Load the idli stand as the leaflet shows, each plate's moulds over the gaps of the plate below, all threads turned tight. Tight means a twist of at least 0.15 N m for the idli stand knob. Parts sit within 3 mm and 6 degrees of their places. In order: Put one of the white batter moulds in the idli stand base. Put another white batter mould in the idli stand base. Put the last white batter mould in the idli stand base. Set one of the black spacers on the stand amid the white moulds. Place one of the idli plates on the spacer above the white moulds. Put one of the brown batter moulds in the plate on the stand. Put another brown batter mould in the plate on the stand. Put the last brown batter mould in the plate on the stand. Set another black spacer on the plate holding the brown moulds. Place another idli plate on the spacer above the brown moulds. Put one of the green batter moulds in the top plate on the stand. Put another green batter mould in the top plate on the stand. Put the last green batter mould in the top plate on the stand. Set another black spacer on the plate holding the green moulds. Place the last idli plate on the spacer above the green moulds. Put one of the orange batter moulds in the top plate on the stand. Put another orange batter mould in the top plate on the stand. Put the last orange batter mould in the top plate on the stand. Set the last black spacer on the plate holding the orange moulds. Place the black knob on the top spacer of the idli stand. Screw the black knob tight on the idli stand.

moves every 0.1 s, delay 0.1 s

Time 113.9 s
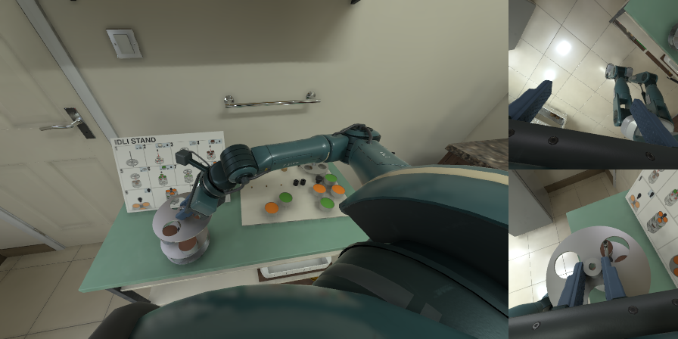C542 R454592313430571499498500600023e563559339 L384527224500600500583500556110e415488157 E466541

hold
hold
R497500504
R492500509
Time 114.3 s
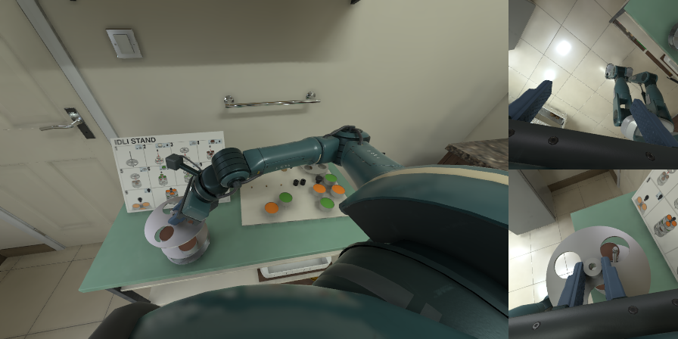C542 R452593311430571497496500600023e560560340 L384527224500600500583500556110e415488157 E466541

R486500516500501500500
R482500521
R484501518
R490502512500501501500
